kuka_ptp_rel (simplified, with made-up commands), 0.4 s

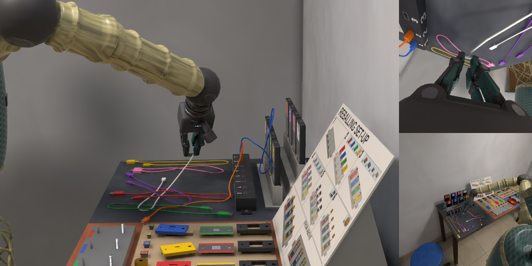R joints 134 63 30 112 -35 -47 103, 652 -288 98, 2 66 -75, -100 3 0, 15. Torso joints 564. Base. Camera 284 -1889 521, 23 94 -23, 97 -24 -3

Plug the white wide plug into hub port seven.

PTP_REL {A1 0.71, A2 -5.64, A3 0.75, A4 -5.24, A5 -4.96, A6 -10.89, A7 -5.80}
GRIP(0.0)
